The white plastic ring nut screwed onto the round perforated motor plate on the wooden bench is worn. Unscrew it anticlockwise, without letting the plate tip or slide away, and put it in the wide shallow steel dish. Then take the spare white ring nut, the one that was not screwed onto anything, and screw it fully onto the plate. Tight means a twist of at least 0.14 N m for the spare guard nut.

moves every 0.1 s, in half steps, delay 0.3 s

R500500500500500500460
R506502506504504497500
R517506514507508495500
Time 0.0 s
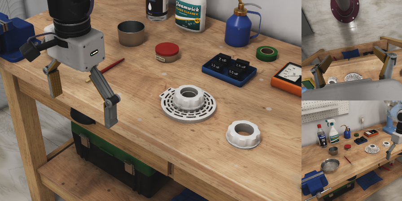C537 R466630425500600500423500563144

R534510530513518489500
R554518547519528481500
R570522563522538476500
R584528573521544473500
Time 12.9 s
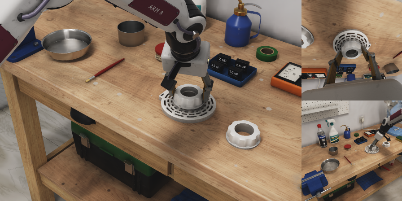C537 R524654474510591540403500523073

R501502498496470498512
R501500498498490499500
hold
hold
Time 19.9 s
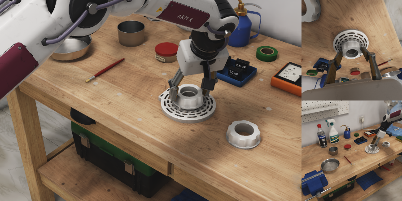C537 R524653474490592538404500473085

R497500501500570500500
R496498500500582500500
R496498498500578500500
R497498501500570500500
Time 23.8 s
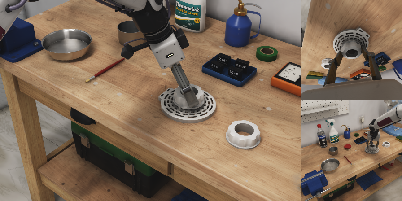C537 R523653475539591510475500597072

R500522496499448502500
R500522496497450501500
R500522496497450501500
R500522496497450501500
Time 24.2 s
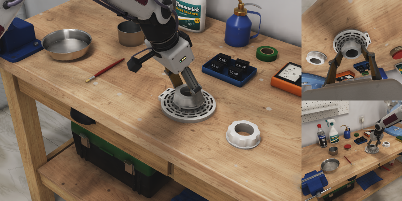C537 R523653474531591526437500578072

R500522496497448501500
R500522496497446501500
R500522496497442501500
R500522496498436499500
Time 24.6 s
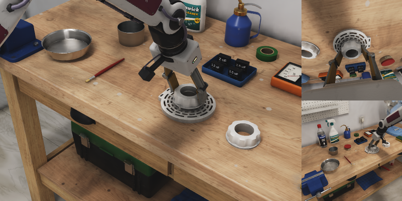C537 R523653474522591534416500555072

R500522496498428499500
R500522496498418499500
R502522496498414499500
R501512498498434499500
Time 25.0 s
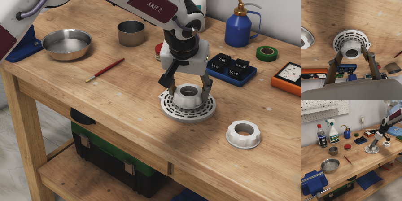C537 R524653474509591540402500521072

R503502499498462499513
R502500501
hold
hold
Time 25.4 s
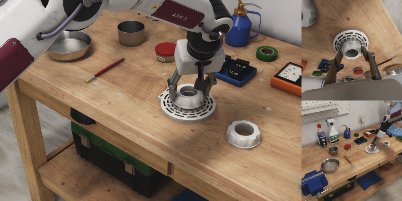C537 R524653474490591539403500476072

R500500500500504500500
R500498500500530500500
R497498501500560500500
R495498502500580500500
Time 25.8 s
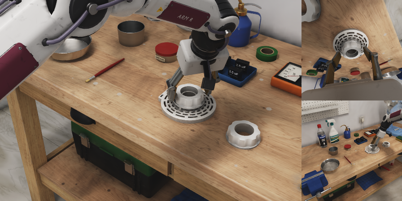C537 R525653474489592538404500473086

R496500500498580499500
R498500499498572499500
R497498501500566500500
R497500501500562500500
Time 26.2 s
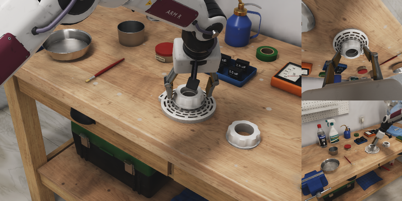C537 R524653474503592540400500508085

R499498502500558500500
R499500502500554500500
R500500500500552500500
R497500501500552500500
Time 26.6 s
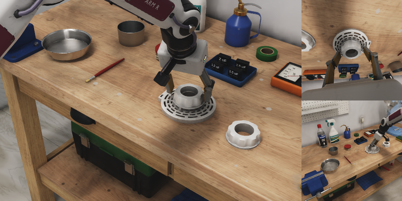C537 R524653474519592535412500547085

R499500502500552500500
R498500504500554500500
R499500502500556500500
R499500502498562499500
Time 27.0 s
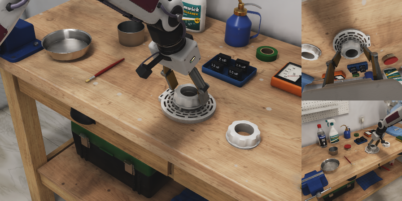C537 R523653474527592529428500569086

R499500502498568499500
R498502504500574500500
R501500503500582500500
R501502503500584500500
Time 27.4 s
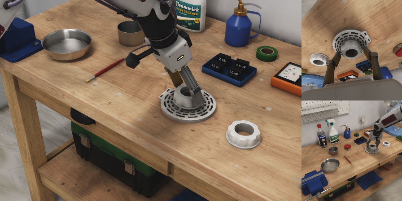C537 R523653474536592516460500592085

R499500502500562500500
R497500501501532498500
R500500500
hold
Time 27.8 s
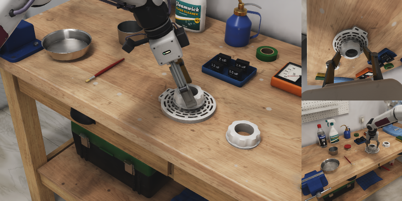C537 R523653475539592496508500600086

R500500500500500500500
R500500500
hold
R500500500500500500460
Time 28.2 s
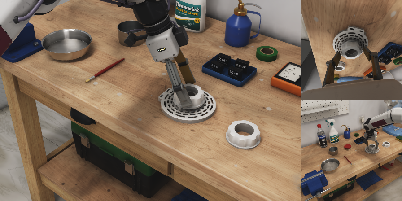C537 R523653475539592494516500599086

R500500500500500500460
R500500500500500500460
hold
R500500500500500500460
R500500500500500500490
R500502500500500500490
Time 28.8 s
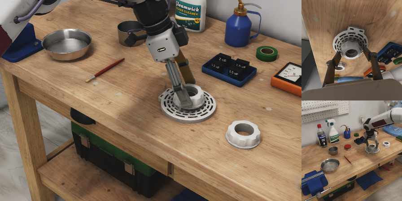C537 R523653475539592494516500599073

R499512497500498500490
R497522496500492500500
R498524495500464500500
R498524495499434502500
R499524493499418502500
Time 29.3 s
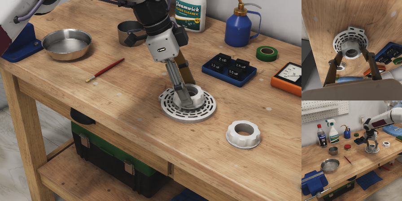C537 R523653475540591494515500599072

R499524493498418504500
R498524495498428504500
R498524495496434503500
R498524495497442501500
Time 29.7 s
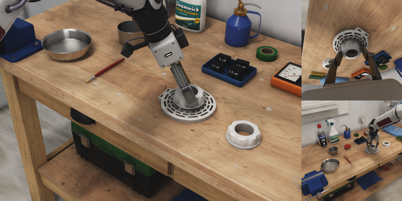C537 R523653475539591512472500596072

R498524495497446501500
R498524495497448501500
R500524496496448503500
R500524496496450503500
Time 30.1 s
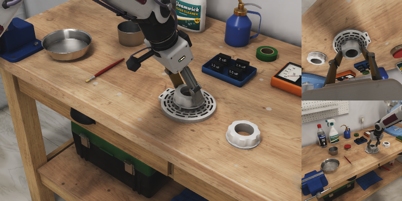C537 R523653474532591526439500579072

R500522496497450501500
R500522496497448501500
R500522496496444500500
R500522496496440500500
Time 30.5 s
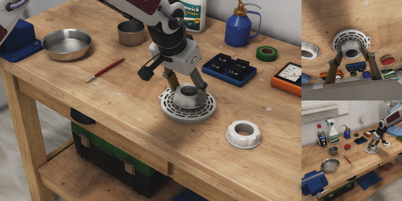C537 R523653474524591533420500560072

R500522496496434500500
R500524496496428500500
R502524496496418500500
R502520496496418498500
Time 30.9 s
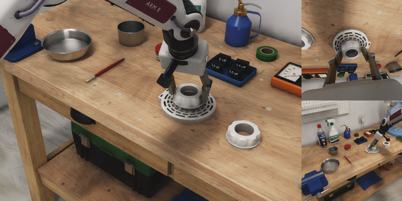C537 R524653474512591540404500529072

R501510498498440499500
R503502499498468499513
R502500501
hold
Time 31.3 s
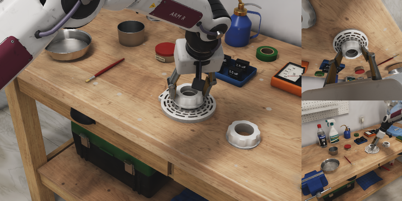C537 R524653474491591540403500478072

hold
hold
hold
R500500500500506500500
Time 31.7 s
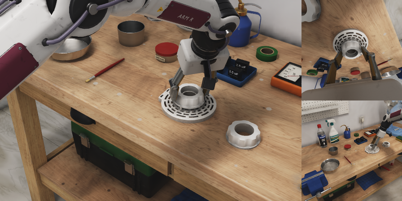C537 R525653474489592539404500473078

R498500499500536500500
R497500501500566500500
R496498500498582499500
R497498501498578499500
